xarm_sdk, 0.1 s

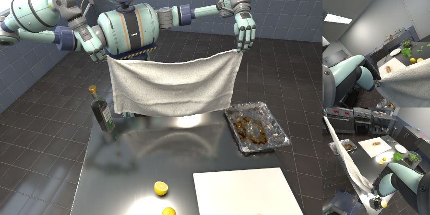R 349 -227 419, -27 21 -94, 96 5 -27, 0, tips 17 39 125, 22 50 126, 7 48 126, -12 47 122. L 595 267 416, 33 -16 -93, -83 42 -36, 0, tips 13 -38 124, 22 -51 126, 5 -52 126, -12 -47 121. Camera 1081 -341 842, -62 30 -72, 48 87 -5
right.set_servo_cartesian([349.3, -226.8, 419.3, -164.2, -12.4, 89.2])
right.set_gripper_position(0)
right.move_thumb(16.6, 38.6, 124.9)
right.move_index(21.6, 50.3, 125.7)
right.move_middle(6.5, 48.4, 126.3)
right.move_ring(-12.4, 47.4, 121.9)
left.set_servo_cartesian([594.9, 267.2, 416.2, -158.6, 0.2, -116.7])
left.set_gripper_position(0)
left.move_thumb(13.0, -38.4, 123.5)
left.move_index(22.3, -51.2, 125.8)
left.move_middle(4.8, -52.5, 125.6)
left.move_ring(-12.2, -46.8, 121.2)

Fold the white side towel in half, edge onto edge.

right.set_servo_cartesian([321.2, -215.2, 422.5, -163.6, -11.8, 88.8])
right.set_gripper_position(4)
right.move_thumb(19.8, 74.0, 106.4)
right.move_index(18.4, 29.6, 114.7)
right.move_middle(5.6, 36.9, 118.7)
left.set_servo_cartesian([565.8, 277.2, 420.3, -159.2, 0.0, -116.7])
left.move_thumb(18.9, -70.4, 107.5)
left.move_index(18.7, -31.3, 115.8)
left.move_middle(5.0, -41.0, 119.5)
left.move_ring(-12.1, -46.6, 121.1)
